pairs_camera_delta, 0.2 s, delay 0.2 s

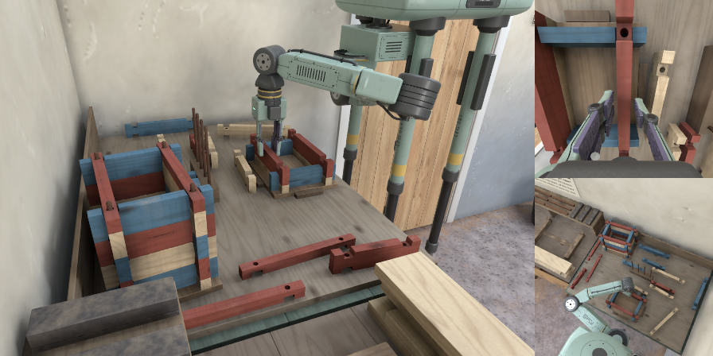R 2 -85 1080, -2 89 46, -94 14 -32, 32. Base. Camera 1340, 1 -88 -47

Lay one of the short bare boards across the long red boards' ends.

position x=-38 y=-31 z=-23 rotation rx=+0.2 ry=+1.8 rz=+0.5 grip=+5 | base forward=+0 left=+0 turn_left=+0.0
